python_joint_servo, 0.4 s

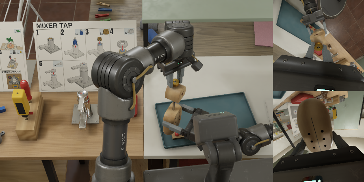R joints 73 30 -110 132 39 -39 50, 475 38 176, 58 82 -1, -82 58 0, 84. L joints 153 -3 -131 89 -45 64 -150, 473 35 355, -1 0 -100, -42 91 0, 26. Torso joints 709. Base. Camera -462 226 1409, 65 -5 -76, -10 -99 -3
right.servo_j([1.268, 0.531, -1.918, 2.311, 0.684, -0.685, 0.872])
right.gripper.move(0.084)
left.servo_j([2.676, -0.047, -2.281, 1.554, -0.780, 1.120, -2.626])
left.gripper.move(0.026)
torso.move(0.709)
base.move(0.000, 0.000, 0.000)

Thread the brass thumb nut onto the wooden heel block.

right.servo_j([1.264, 0.531, -1.917, 2.312, 0.689, -0.682, 0.865])
right.gripper.move(0.074)
left.servo_j([2.677, -0.047, -2.281, 1.555, -0.780, 1.120, -2.625])
left.gripper.move(0.038)
